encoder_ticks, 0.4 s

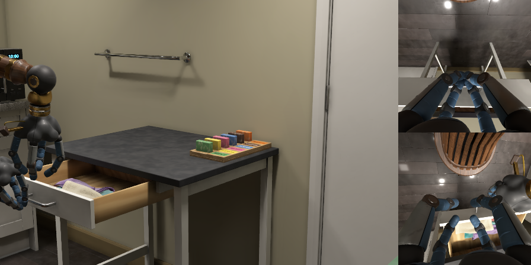R joints -85 58 144 125 -26 -86 -111, 320 -165 899, 0 20 -98, 71 69 14, 46, tips 0 -33 178, 33 0 179, 0 33 179, -33 0 179. L joints 52 31 -147 95 -12 -72 58, 359 16 745, 48 -1 -88, -63 70 -35, 4, tips 0 11 181, 11 -1 182, 0 -12 182, -12 0 181. Torso joints 603. Base. Camera -521 -1535 1327, 74 64 -20, 65 -76 0
1078,2713,3688,3473,1751,1074,786,46,0,-33,178,33,0,179,0,33,179,-33,0,179,2635,2406,380,3124,1909,1230,2711,4,0,11,181,11,-1,182,0,-12,182,-12,0,181,603,0,0,2048

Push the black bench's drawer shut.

1078,2713,3688,3472,1751,1075,786,46,0,-32,178,33,0,179,0,33,179,-32,0,179,2623,2386,379,3080,1862,1235,2734,0,0,3,177,1,0,176,0,-3,176,-5,0,177,604,0,0,2048
